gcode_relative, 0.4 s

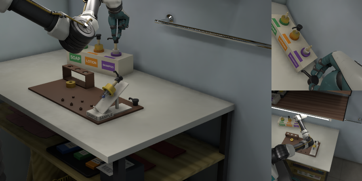R 511 -533 1012, 0 0 -100, 98 -17 0, 17, tips 15 28 124, 24 59 125, 6 61 125, -10 43 56, -22 42 51. Base. Camera -1348 -713 1469, 93 5 -35, 5 -100 0

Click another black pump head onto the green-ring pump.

G91 G1 X-0.3 Y-1.5 Z0.0 A0.0 B0.0 C0.0 S1.8
